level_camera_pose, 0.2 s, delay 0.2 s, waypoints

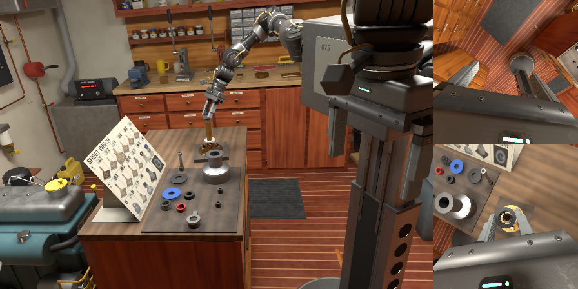R -93 558 1453, -46 84 -28, -53 0 85, 40. L 178 228 364, 0 100 0, -39 0 92, 110. Base. Camera 771, -4 44 89, 100 9 0
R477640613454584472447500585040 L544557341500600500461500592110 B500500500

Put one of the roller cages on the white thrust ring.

R477644613454584472447499585030 B500500499
